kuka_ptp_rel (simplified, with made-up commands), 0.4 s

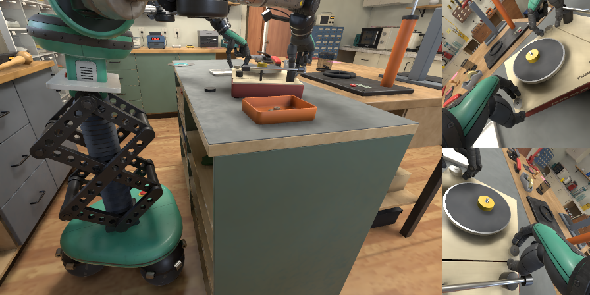R joints 96 58 -87 79 102 -56 -23, 620 -280 929, -1 0 -100, 76 65 -1, 36, tips 15 21 124, 24 72 125, 6 72 125, -10 40 66, -21 39 60. L joints 101 28 -92 101 61 -66 58, 540 -27 931, -1 0 -100, -93 38 1, 35, tips 16 -22 124, 23 -72 126, 6 -72 126, -10 -40 64, -22 -40 58. Torso joints 216. Base. Camera 72 -900 1057, 37 80 -47, 91 -41 1

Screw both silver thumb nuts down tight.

R: PTP_REL {A1 -1.06, A2 -13.89, A3 4.95, A4 -26.13, A5 13.82, A6 -23.80, A7 -44.74}
R: GRIP(36.2)
L: PTP_REL {A1 -0.29, A2 -10.87, A3 0.63, A4 -6.37, A5 -4.04, A6 -23.05, A7 32.48}
L: GRIP(35.4)
L: SET_little({little_x 0.6, little_y 0.6, little_z 1.2})
